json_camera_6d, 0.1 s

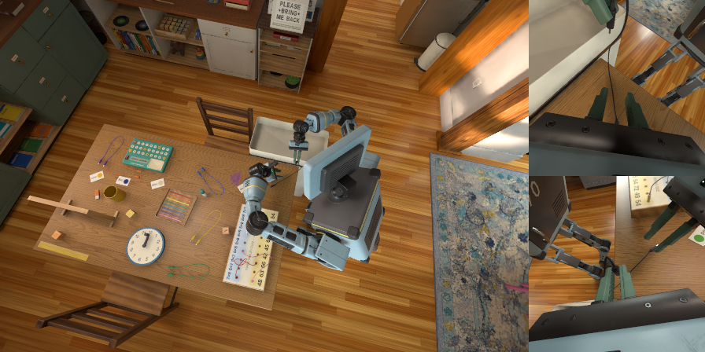R 198 -95 1355, -6 91 42, -100 -6 -1, 11. L 97 -12 1378, 66 9 75, 24 91 -33, 32. Base. Camera 1417, 4 -34 -94
{"right": {"position": [0.198, -0.095, 1.355], "rotation": [-0.011, 0.420, -0.907, -0.998, -0.058, -0.015], "gripper": 0.011}, "left": {"position": [0.097, -0.012, 1.378], "rotation": [0.712, -0.397, -0.578, 0.244, 0.913, -0.327], "gripper": 0.032}, "base": [0.000, 0.000, 0.000]}

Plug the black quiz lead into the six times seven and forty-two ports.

{"right": {"position": [0.198, -0.096, 1.354], "rotation": [-0.011, 0.420, -0.908, -0.998, -0.059, -0.015], "gripper": 0.000}, "left": {"position": [0.097, -0.012, 1.378], "rotation": [0.712, -0.397, -0.578, 0.244, 0.913, -0.327], "gripper": 0.032}, "base": [0.000, 0.000, 0.000]}
